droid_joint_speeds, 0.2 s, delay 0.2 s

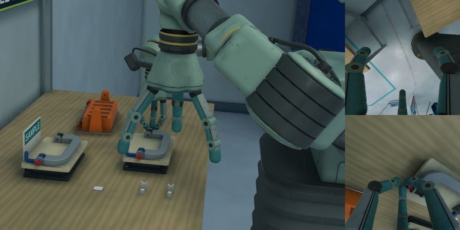R joints 92 62 -100 67 -116 99 64, 520 -532 64, 0 0 -100, -2 100 0, 10, tips 0 -13 147, 11 7 146, -11 6 147. L joints 128 58 -95 112 -111 136 -83, 381 300 326, 0 0 -100, 0 -100 0, 142, tips 0 82 147, 71 -41 147, -71 -41 147. Torso joints 362. Base. Camera 305 1169 647, 8 -95 -30, -99 -11 6

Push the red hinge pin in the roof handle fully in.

[0.55, 0.26, -0.11, 0.29, -0.26, 0.61, -0.27, 0.68, 0.000, 0.000, 0.000, 0.000, 0.000, 0.000, 0.000, 0.000, 0.000, 0.00, 0.00, 0.00, -0.01, 0.00, 0.00, 0.00, 0.00, 0.000, 0.000, 0.000, 0.000, 0.000, 0.000, 0.000, 0.000, 0.000, 0.000, 0.000, 0.000, 0.00]
